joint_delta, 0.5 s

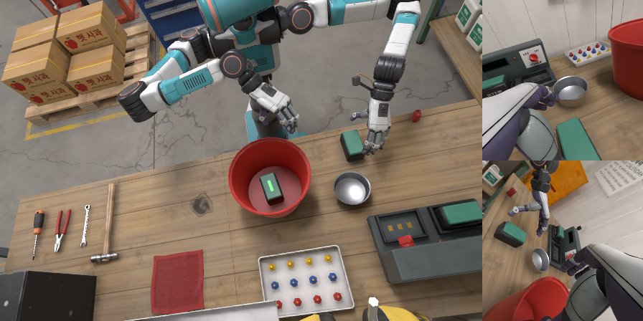R joints 115 31 -79 122 -106 70 -150, 461 50 261, 38 -6 -92, 46 88 13, 76, tips 15 2 122, 21 93 122, 4 93 123, -13 94 120, -28 93 103. L joints 41 87 -30 122 86 -52 43, 480 296 109, 0 -42 -91, -100 0 0, 93, tips 15 19 118, 21 -112 114, 4 -114 118, -13 -114 114, -28 -109 93. Torso joints 318. Camera 925 39 1001, -44 -14 -89, 12 97 -22

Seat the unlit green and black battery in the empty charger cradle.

R502501501497505503498501t500500500i500501500m500501500r500500500l500500500 L476518484504498546496500t500500500i500500500m500500500r500500500l500500500
